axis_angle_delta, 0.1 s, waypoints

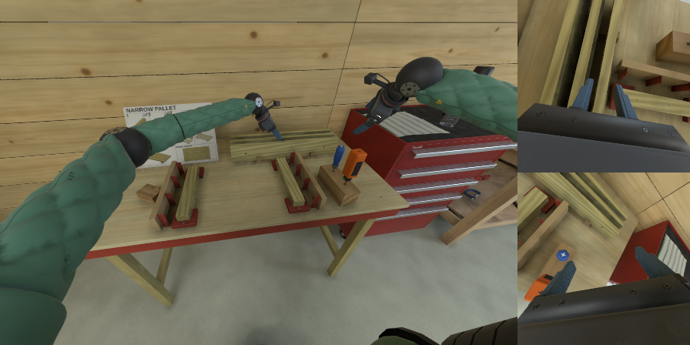R 696 -495 302, 65 -5 -76, 59 -60 54, 108. L 918 -239 139, 0 -60 -80, -100 1 0, 38. Base. Head -9 39. Camera 147 -19 554, 76 -12 -64, -16 -99 0

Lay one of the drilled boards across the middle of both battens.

right position: 0.0 0.0 0.0; rotation: 0.81 0.27 -0.52 0.9
left position: -0.1 -0.6 -2.3; rotation: 0.05 1.00 0.03 0.5
base: 0.0 0.0 0.0
head: 0.2 0.0
